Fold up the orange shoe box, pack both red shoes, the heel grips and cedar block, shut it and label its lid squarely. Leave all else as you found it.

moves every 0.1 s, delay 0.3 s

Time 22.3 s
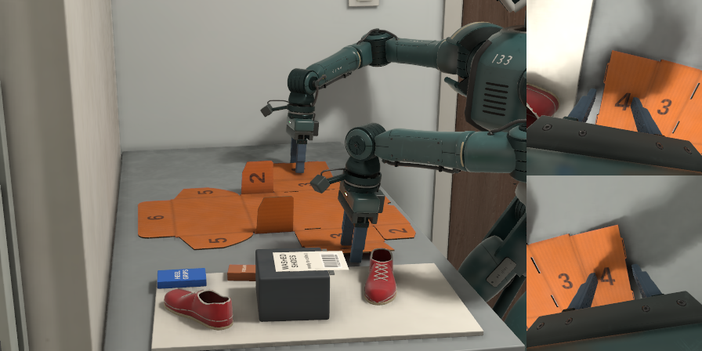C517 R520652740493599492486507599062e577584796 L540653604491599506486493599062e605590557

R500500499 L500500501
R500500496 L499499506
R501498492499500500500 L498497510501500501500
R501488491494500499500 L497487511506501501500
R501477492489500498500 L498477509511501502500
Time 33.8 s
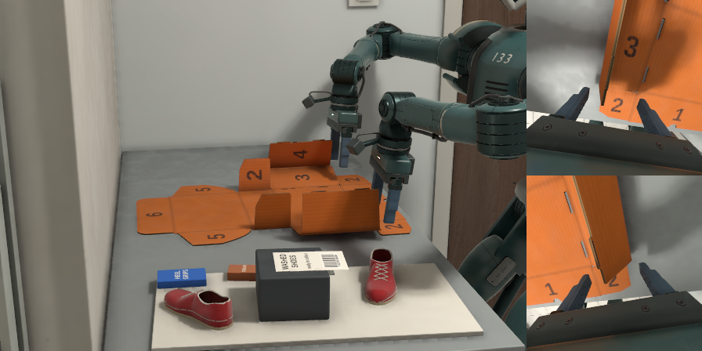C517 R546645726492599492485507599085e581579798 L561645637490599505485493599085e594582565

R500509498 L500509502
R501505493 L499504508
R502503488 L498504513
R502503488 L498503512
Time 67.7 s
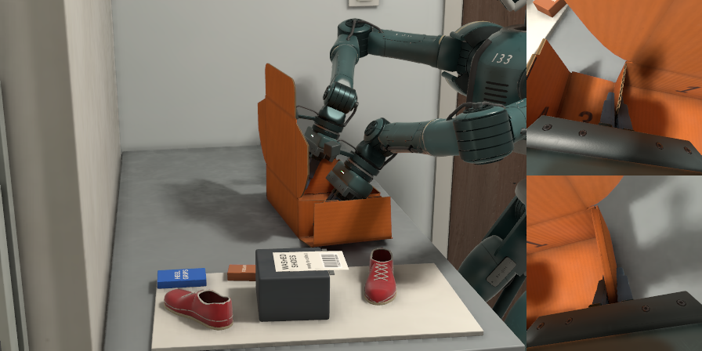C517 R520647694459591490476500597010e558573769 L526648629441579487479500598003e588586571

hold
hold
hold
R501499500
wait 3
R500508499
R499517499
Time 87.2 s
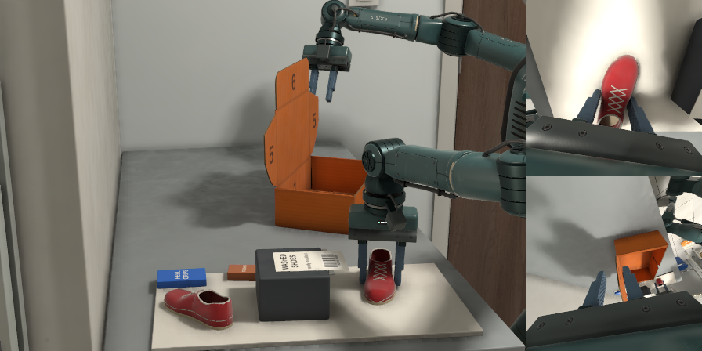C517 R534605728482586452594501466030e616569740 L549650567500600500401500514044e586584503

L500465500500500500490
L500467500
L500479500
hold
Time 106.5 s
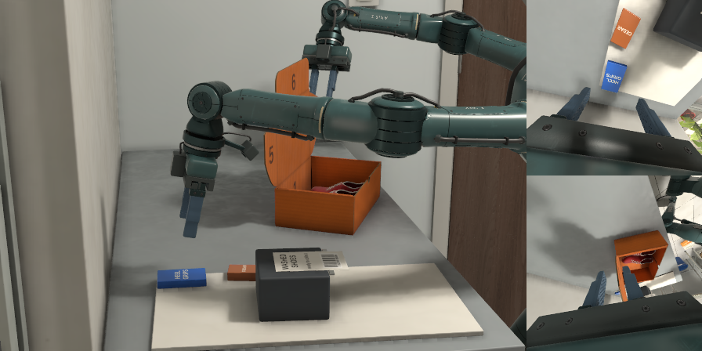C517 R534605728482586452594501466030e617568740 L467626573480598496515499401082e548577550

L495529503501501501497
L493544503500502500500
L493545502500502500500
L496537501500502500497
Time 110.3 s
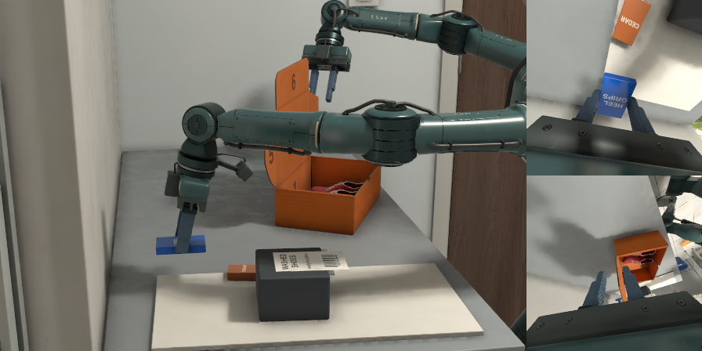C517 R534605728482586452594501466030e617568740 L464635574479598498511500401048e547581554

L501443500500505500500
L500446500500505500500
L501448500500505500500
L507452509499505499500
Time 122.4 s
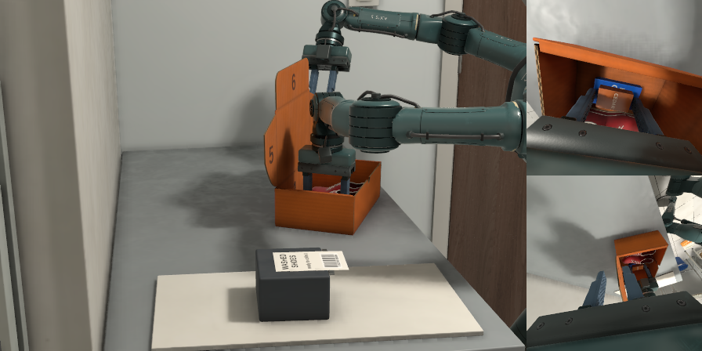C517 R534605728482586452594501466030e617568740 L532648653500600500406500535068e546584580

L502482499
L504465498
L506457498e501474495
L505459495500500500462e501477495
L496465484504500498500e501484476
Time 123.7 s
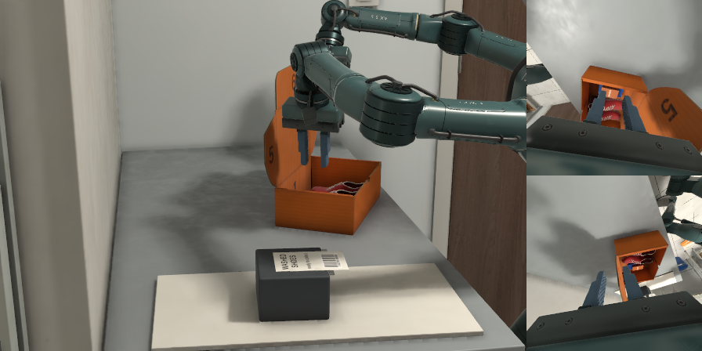C517 R534605728482586452594501466030e617568740 L523616633507597522406499534030e548573554

L464484487511500496500
L459491503511500496500
L460497514510500496500
L475500513507500498500
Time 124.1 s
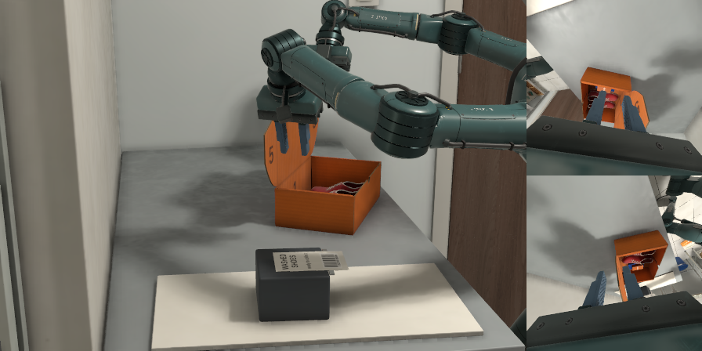C517 R534605728482586452594501466030e617568740 L510606621513591540406499534030e550575544

hold
L499500501
hold
hold
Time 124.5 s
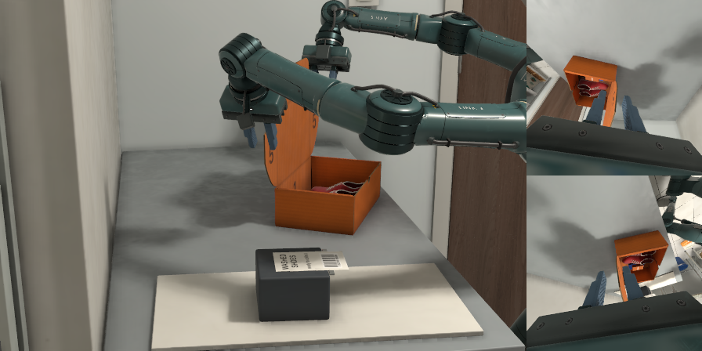C517 R534605728482586452594501466030e617568740 L499605625517586549406499534030e548576553

hold
hold
R499508490500501500500 L503508509500499500500
R498516481500503501500 L507516517500498501500
R497521477500503501500 L509521522
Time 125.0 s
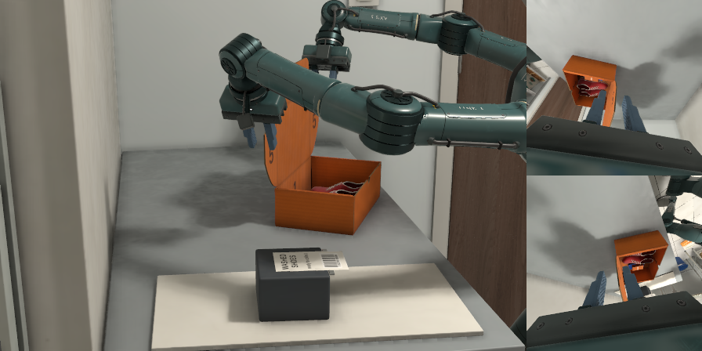C517 R534605728482586452594501466030e617568740 L499605625517586549406499534030e548576554

R498519479500503501470 L508519520500498501470
R499512486 L505512512
L502504504
hold
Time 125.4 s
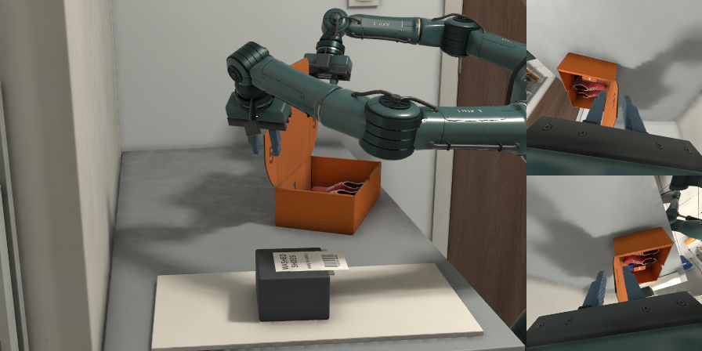C517 R533610722480586452593502463030e618570742 L502611631515586549405498532030e547579554

hold
hold
R500500500500502500500 L500500500500499500500
R504500498500508500500 L504500499501492500500
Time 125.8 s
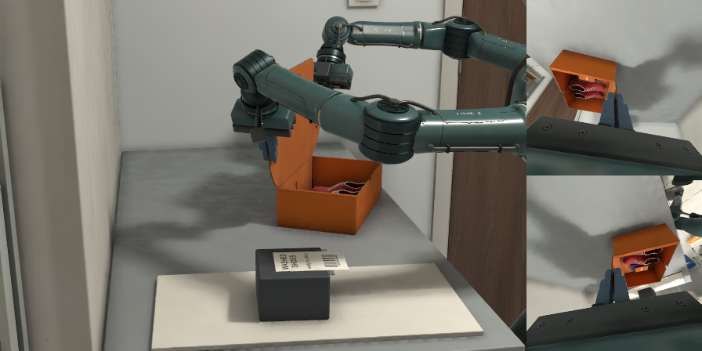C517 R532613718479586453593502462002e619571742 L503614634514586549405498531003e547580554

R507500497500515500500 L508500498501485500500e507497477
R509500495500519499500 L510500498501481500500
R509500494499520499500 L510500499501480500500
R509500494499519499500 L510500500501481500500
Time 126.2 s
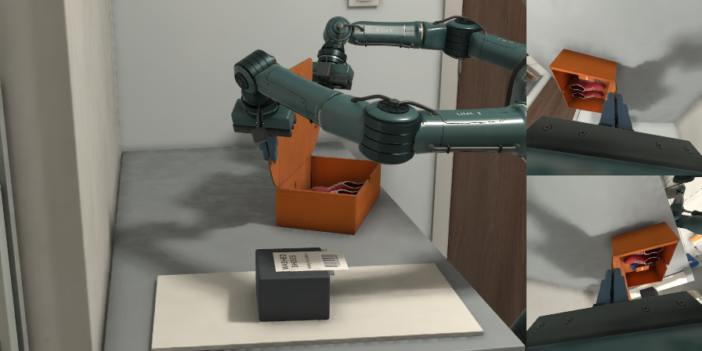C517 R533613718475585455589503455002e624570745 L504614633510586550403498523002e548580550

R508500493499519499500 L510500501501481500500
R507500493499520499500 L509500502501480500500
R507501492499520499500 L509500502501480500500
R506501491499519499500 L509500503501481500500
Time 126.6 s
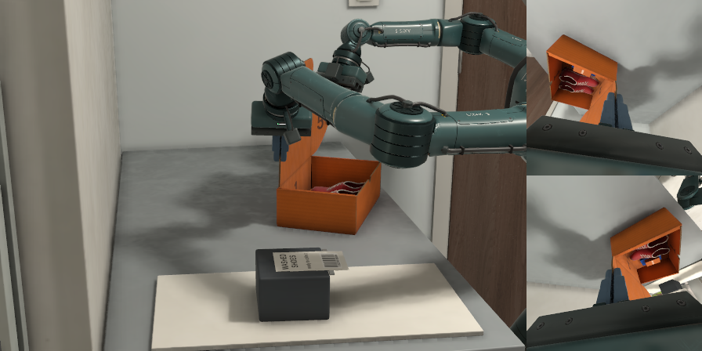C517 R537613715462585463573503432002e632568749 L508614633496586552400498495002e551578542

R506500491500519498500 L509500504501481500500
R505501491499520498500 L509500505501481500500
R504501491499519498500e499487496 L509500505501481500500
R504501491499519498500e497484494 L509500506501480500500
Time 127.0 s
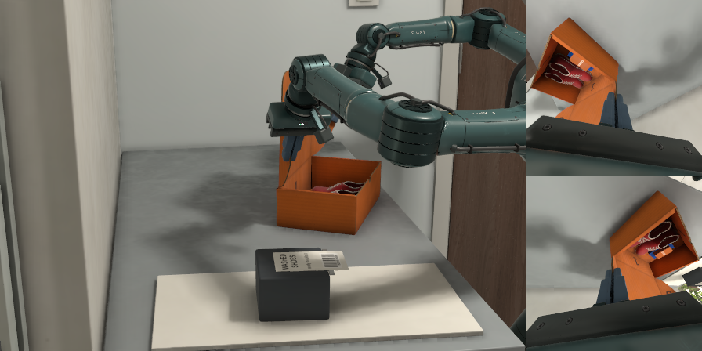C517 R539613713454584473553502415002e636565750 L512614634483585549405498470002e552577539

R503501490500519498500e494485493 L508500507501481500500
R503501490500520498500 L507500507501481500500
R502502490499520498500 L507500508501481500500
R501502490499519498500 L507500508501481501500
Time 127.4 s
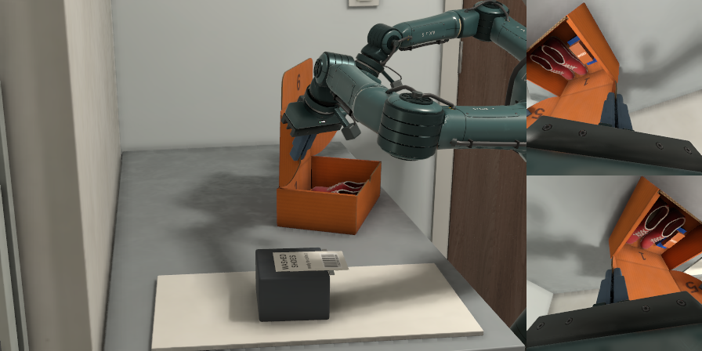C517 R541613708447584488524502403002e636559748 L516614636468585542419499441002e552573541

R500502490499519498500 L506500509501481501500
R500502490499519498500 L505500509501481500500
R499502490499520498500 L505500510501481500500e495490522
R498502490499519498500 L504500510501481500500e495492525
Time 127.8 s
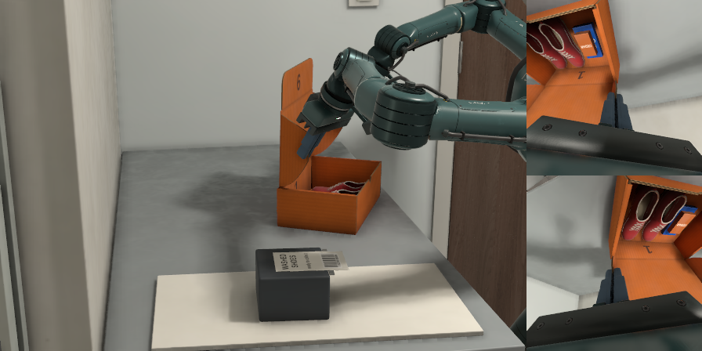C517 R541613704445584503495501400002e631554744 L519614639457585531439499420002e550571548

R499503491499518499500 L504501509501482501500e496494524
R503507493501511506500 L506505504504489508500
R508511495504505512500e499498499 L509509499505496514500
R511514497505501515500e501502502 L510511497506500517500
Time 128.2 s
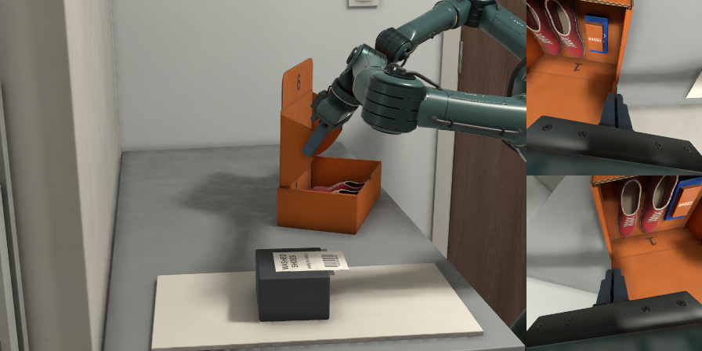C517 R541613700448584517470500405002e625551739 L521614642451585520462499408002e548568556

R510515498505500515500 L509512497506500517500
R510516498506500515500 L508513497506500518500
R509516498506501515500 L508514497507500518500
R507517498505501515500 L507514498507500517500
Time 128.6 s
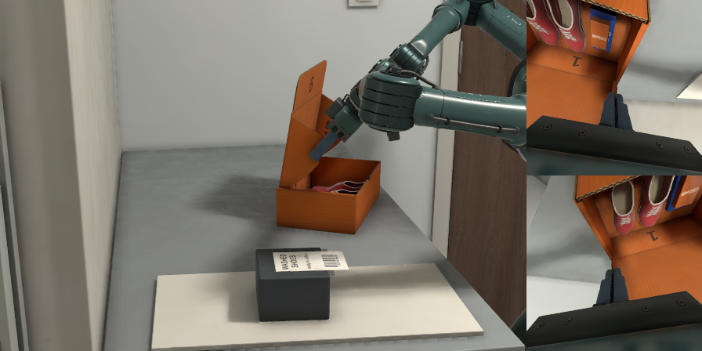C517 R543617698434570527461499408002e623551738 L525618642433571521471500404002e547571558

R506517499505501515500e482518495 L506514499506500517500e497514510
R505516499505501513500e478505484 L506514501506500515500e497490523
R504515497504501510500e469481461 L507513503506501512500e502458543
R502511499504501508514e467464443 L504510500504501510500e508444554
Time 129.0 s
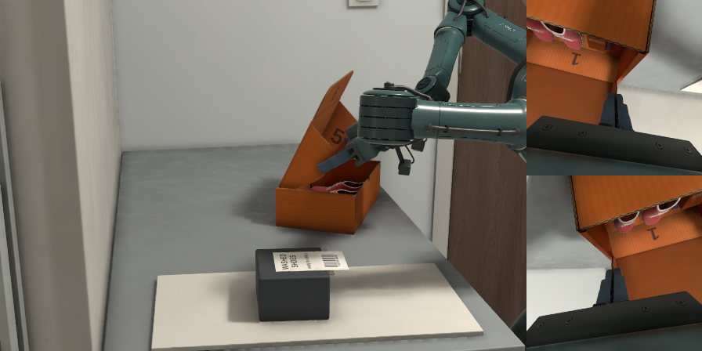C517 R547622696420551532462497408002e619557738 L528623641419552526470502404002e547576559

Re480472458 L500505499502501505500e510462535
R499502501501500499500 L499502499
hold
R503500500500500497500
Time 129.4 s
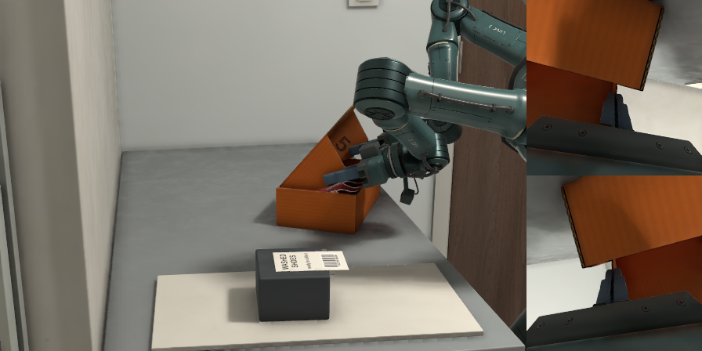C517 R549627695411530535462496408008e605551720 L530628641410531529470503405002e549561578

R514499496497500490500e514495515
R524497492494500484500e525496528
R524496492494500481500e529498531
R519497499496496481500e535498532
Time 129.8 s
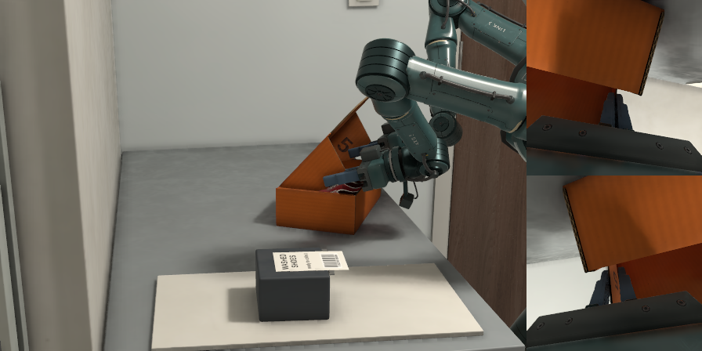C517 R549627695412532535462497408016e606549720 L530628641410531530470503405002e549561578

R515495521501486481500
R512491537506478482500
R506483533507477485500
R499476523506479487500e554489512
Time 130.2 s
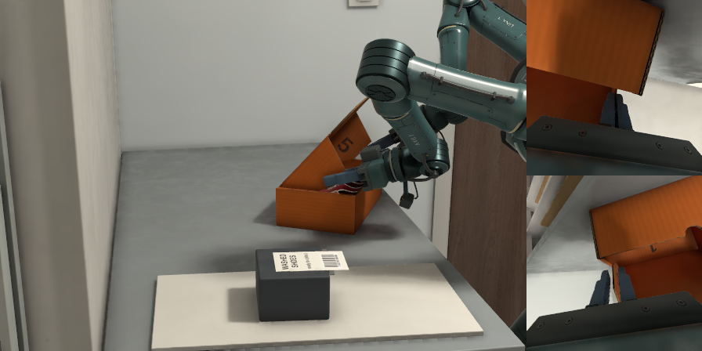C517 R559626694424559529465500406016e625547737 L530628640410531530470503405002e549561578

R494472516506480488500e540495509
R493471513506480488500e525496503
R491469510506481488500e514497501
R492466506506480487540e504504503
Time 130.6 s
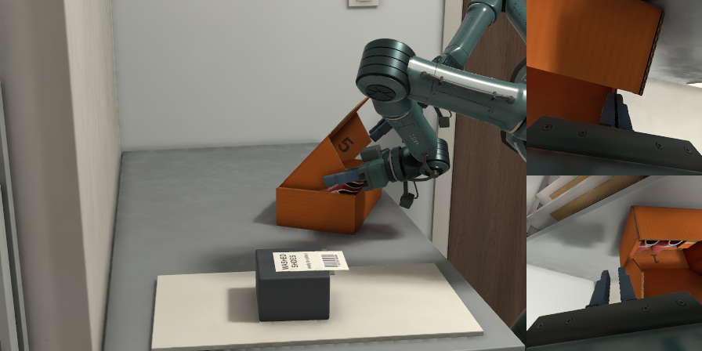C517 R561618707432573512497513401016e650542744 L530628640410531530470503405002e549561578

R495459501507476485540e494507503
R498453494508472483540e483503499
R501451487509470482540
R500455480509471481540
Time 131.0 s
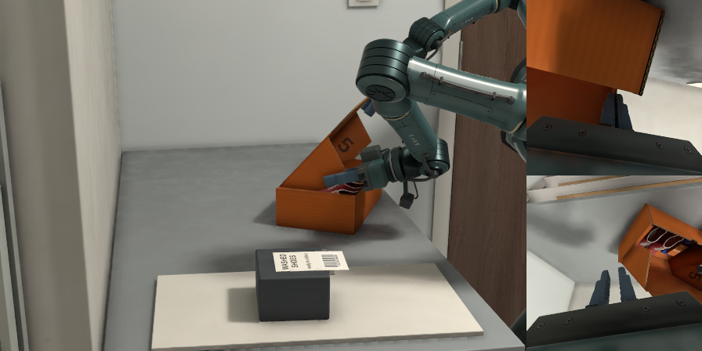C517 R558604711445584501528519406025e653543745 L530628641410531530470503405002e549561578

R493465471509471482540
R484478464509471482540
R477495461509472482540
R473505458508475484500
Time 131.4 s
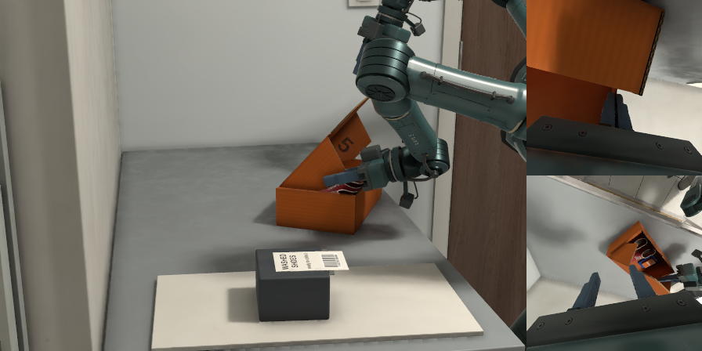C517 R558586707467594494564517425056e644539740 L530628641410531530470503405002e549561578

R471510457505483489500e450503451
R472510458503492495500e462505455
R472509458501497499500e468508458
R475508463
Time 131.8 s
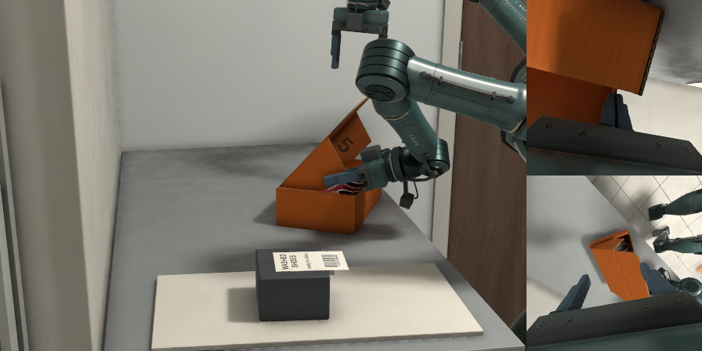C517 R548581690496600498591503459092e619535722 L530628641410531530470503405002e549561578

R485505479
hold
hold
hold
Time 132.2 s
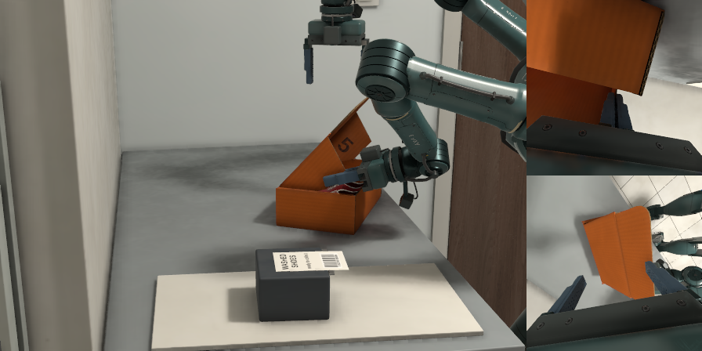C517 R536585671501600500594499466105e603539702 L530628641410531530470503405002e549561578

hold
R503514500500500499500
R508529500499500497500
R513535499498500494500
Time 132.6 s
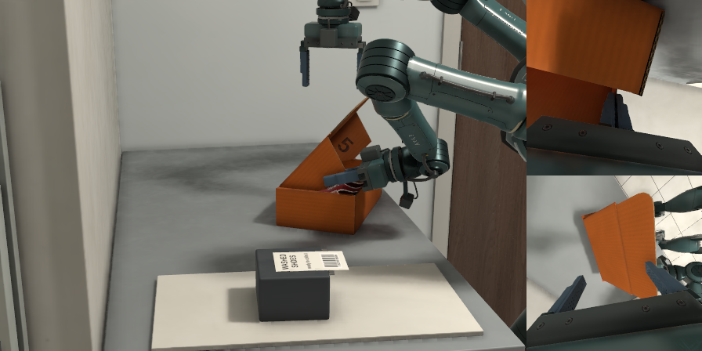C517 R535585671500600500594500466105e603539703 L530628641410531530470503405002e549561578

R516533497498500493500
R512535496498500492500
R506539499498500492500
R496539502498500492500e486521496
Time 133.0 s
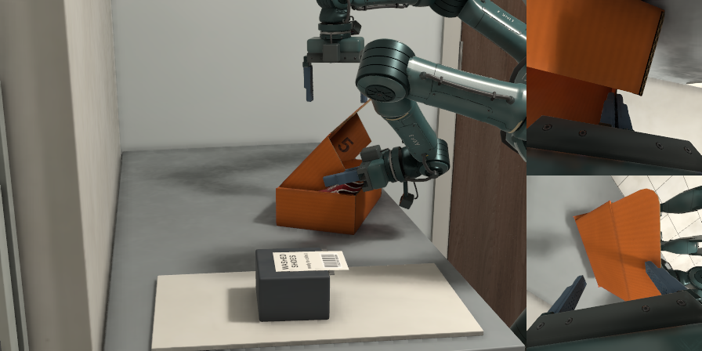C517 R539596671506600497594493466105e602542707 L530628641409530530470503405002e549561578

R489536504498500493481
R488526504498500495500
R491517503499500497500
R495508501
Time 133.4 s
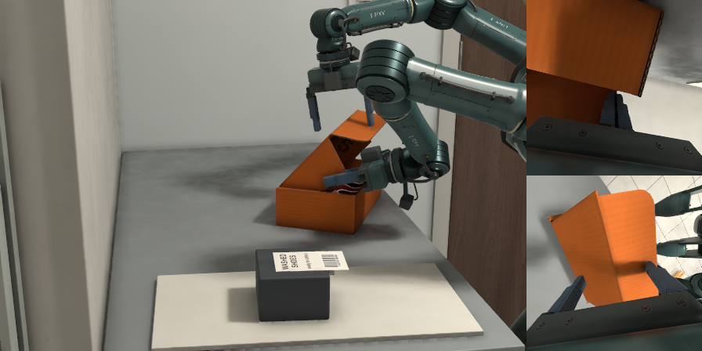C517 R541609670517598494592482466106e598549707 L530628641409530530470503405002e549561578

R498507500 L501500501501501499514
L501500501
hold
hold
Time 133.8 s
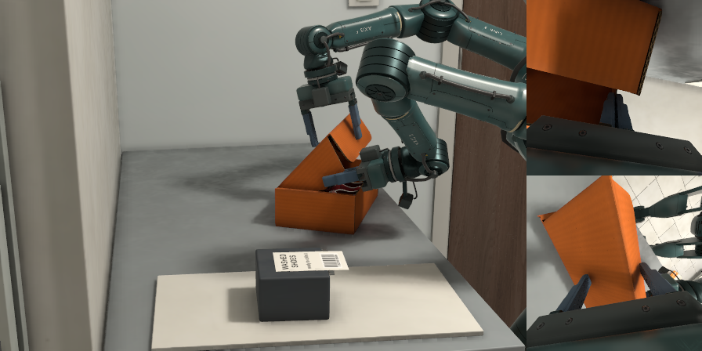C517 R538615671523597492591476467087e594555705 L530628640409531528471502404002e549561578

L501500499499501498500
L512499496497501492500
L523497493495500485500
L524497492493500482500e507481483
